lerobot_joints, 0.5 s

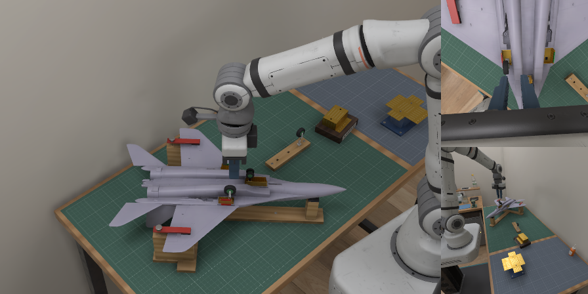R joints -45 9 110 0 62 -9, 370 310 190, 0 -1 -100, 82 -58 0, 18. Torso joints 397. Camera -315 817 1131, 57 -40 -72, -57 -82 0
{"j1.pos": -45.2, "j2.pos": 8.6, "j3.pos": 109.9, "j4.pos": -0.4, "j5.pos": 62.0, "j6.pos": -9.4, "grip.pos": 16, "t1.pos": 396.5}

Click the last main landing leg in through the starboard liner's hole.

{"j1.pos": -29.8, "j2.pos": 4.5, "j3.pos": 115.3, "j4.pos": -0.3, "j5.pos": 61.0, "j6.pos": -41.5, "grip.pos": 22, "t1.pos": 396.5}
